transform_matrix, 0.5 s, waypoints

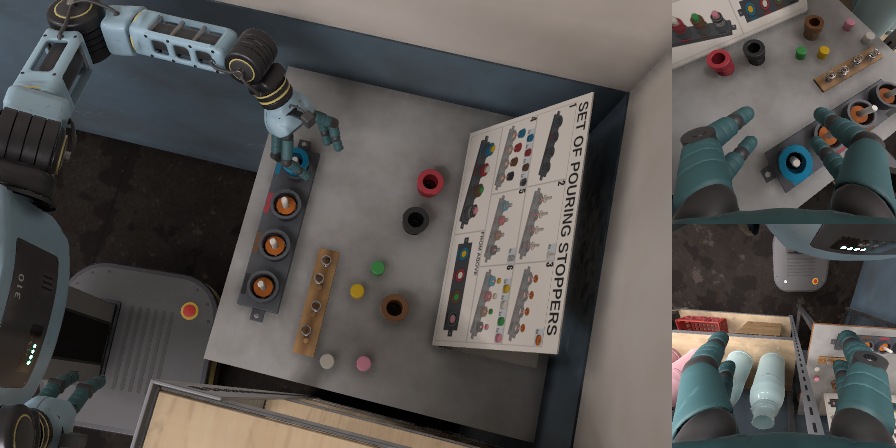R 234 -133 348, 0 0 -100, 0 100 0, 112, tips 19 -66 131, 19 66 131, -19 66 131, -19 -66 131. L 461 369 117, 51 -41 -75, -60 -80 3, 61, tips 19 39 131, 19 -39 131, -19 -39 131, -19 38 131. Base. Camera 573 -37 1295, -5 24 -97, 99 16 -1
right matrix: -1.000 0.001 -0.001 0.234 0.001 1.000 -0.002 -0.133 0.000 -0.002 -1.000 0.348; gripper: 0.112; thumb: 0.019 -0.066 0.131; index: 0.019 0.066 0.131; middle: -0.019 0.066 0.131; ring: -0.019 -0.066 0.131
left matrix: 0.615 -0.598 0.514 0.461 -0.434 -0.801 -0.413 0.369 0.658 0.031 -0.752 0.117; gripper: 0.061; thumb: 0.019 0.039 0.131; index: 0.019 -0.039 0.131; middle: -0.019 -0.039 0.131; ring: -0.019 0.038 0.131
base: 0.000 0.000 0.000

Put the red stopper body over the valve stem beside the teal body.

right matrix: -1.000 0.001 -0.003 0.234 0.001 1.000 -0.002 -0.133 0.003 -0.002 -1.000 0.348
left matrix: 0.867 -0.039 0.497 0.623 -0.015 -0.998 -0.053 0.381 0.498 0.038 -0.866 0.096; middle: -0.019 -0.039 0.130; ring: -0.019 0.038 0.130
